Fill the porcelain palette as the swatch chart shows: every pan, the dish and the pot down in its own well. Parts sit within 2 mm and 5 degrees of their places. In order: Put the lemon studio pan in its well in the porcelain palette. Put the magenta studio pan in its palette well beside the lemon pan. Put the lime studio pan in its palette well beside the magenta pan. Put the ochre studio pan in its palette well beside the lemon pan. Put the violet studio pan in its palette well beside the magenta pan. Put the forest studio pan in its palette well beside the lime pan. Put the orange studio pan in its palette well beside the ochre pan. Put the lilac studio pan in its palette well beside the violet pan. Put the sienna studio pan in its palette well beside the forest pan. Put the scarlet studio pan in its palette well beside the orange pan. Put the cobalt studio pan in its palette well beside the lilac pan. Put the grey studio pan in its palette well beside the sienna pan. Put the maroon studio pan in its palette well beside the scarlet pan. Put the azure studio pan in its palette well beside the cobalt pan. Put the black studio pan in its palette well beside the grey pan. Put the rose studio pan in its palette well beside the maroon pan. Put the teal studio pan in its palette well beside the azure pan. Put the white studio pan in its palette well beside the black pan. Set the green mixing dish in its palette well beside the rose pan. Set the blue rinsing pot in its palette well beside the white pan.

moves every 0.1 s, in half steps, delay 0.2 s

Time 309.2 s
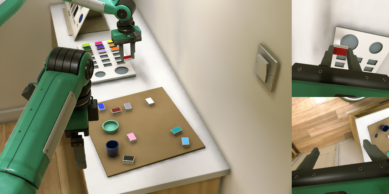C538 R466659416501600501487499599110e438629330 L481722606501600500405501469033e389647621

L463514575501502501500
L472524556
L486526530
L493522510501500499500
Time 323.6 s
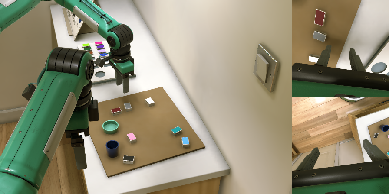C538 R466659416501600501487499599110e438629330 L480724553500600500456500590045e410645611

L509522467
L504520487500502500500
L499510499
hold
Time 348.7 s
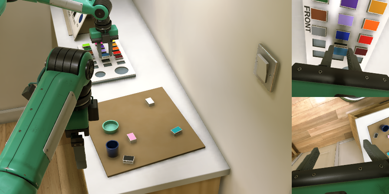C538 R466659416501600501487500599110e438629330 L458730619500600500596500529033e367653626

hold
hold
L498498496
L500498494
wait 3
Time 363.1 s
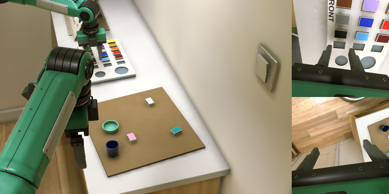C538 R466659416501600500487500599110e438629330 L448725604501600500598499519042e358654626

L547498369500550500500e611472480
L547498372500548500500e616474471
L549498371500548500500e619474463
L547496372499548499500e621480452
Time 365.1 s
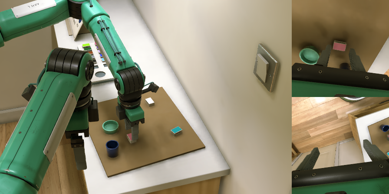C538 R466659415501600501487499599110e438629330 L488730499500600500542500409045e444645576

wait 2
L497498503
L499500504
L499500504
hold
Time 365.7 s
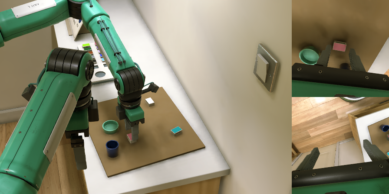C538 R466659415501600501487499599110e438629330 L488730499500600500542500409045e444645577

hold
hold
L497504500
L497512500500502500500
L499518501
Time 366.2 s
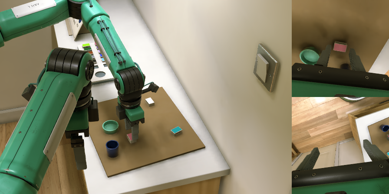C538 R466659415501600501487499599110e438629330 L488730500500600500542500409045e444645577

L499518501
L499514501
L496510502
hold
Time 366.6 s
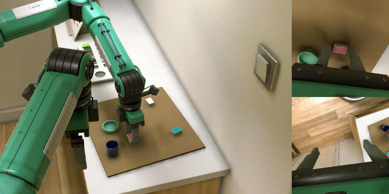C538 R466659415501600501487499599110e438629330 L488733500500600500541500409045e444648576

hold
hold
L500498500499502499480
hold
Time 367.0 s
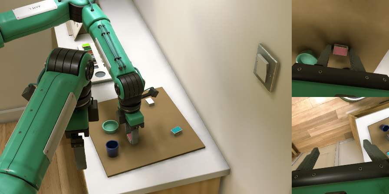C538 R466659415501600501487499599110e438629330 L488735500500600500541500409045e445648576

L499498501500500500500
hold
hold
hold
L497484500
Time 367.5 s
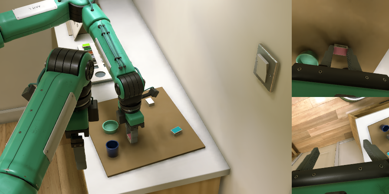C538 R466659415501600501487499599110e438629330 L488735500500600500540500408033e444648577

L497468503
L496452519500496500500
L493444540500490500500e476468532
L489452577500476500500e457472558
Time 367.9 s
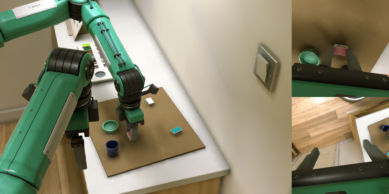C538 R466659415501600501487499599110e438629330 L488731500500600500540500409033e444647577

L484468608500462500500e441482576
L482484628500452500500e428494586
L482492631500450500500e425500581
L481496632500450500500e424504574
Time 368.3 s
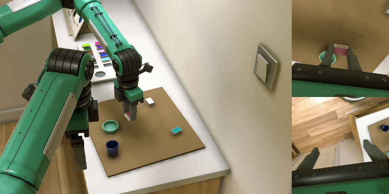C538 R466659415501600501487499599110e438629330 L486722517501600500558499419033e435641589

L482500631500450500500e423506565
L481498630500450500500e420504560
L481498630501450501500e426510551
L481498630501448501500e424508547
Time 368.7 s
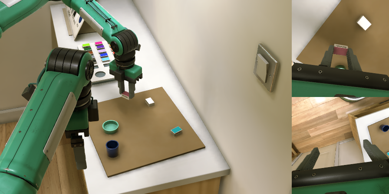C538 R466659415501600501487499599110e438629330 L483722545501600499584499445033e418642605

L481498632500448500500e428508540
L481498632500450500500
L481498630501450501500
L482500628501450501500
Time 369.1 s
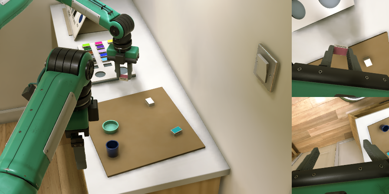C538 R466659416501600501487499599110e438629330 L480722573501600499598499480033e401643616

L484502624501452499500e454510517
L484506611501456499500e461506513
L485510595501462499500e476508508
L487518575501476501500
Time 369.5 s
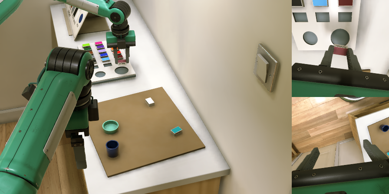C538 R466659416501600501487499599110e438629330 L476723599501600499599499515033e388646621

L491522554
L495524528
L497520509
L499510499
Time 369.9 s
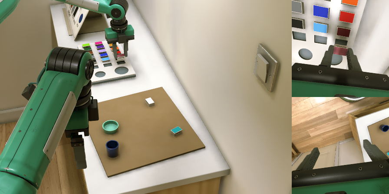C538 R466659416501600501487500599110e438629330 L474727614500600500596500530033e384648623

hold
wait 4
L498496496
hold
hold
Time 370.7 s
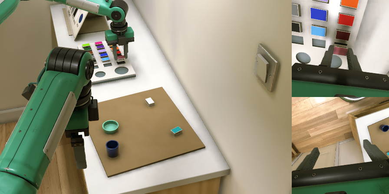C538 R466659416501600501487500599110e438629330 L474729615500600500596500529033e384649623

hold
L499504499
L500510500
L500512500
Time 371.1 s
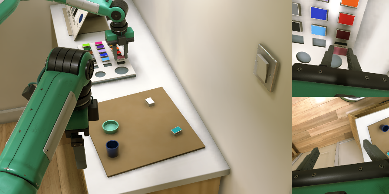C538 R466659416501600501487500599110e438629330 L474730614500600500596500529033e384649623

L499508499
L499506499
L499506499
L499508499
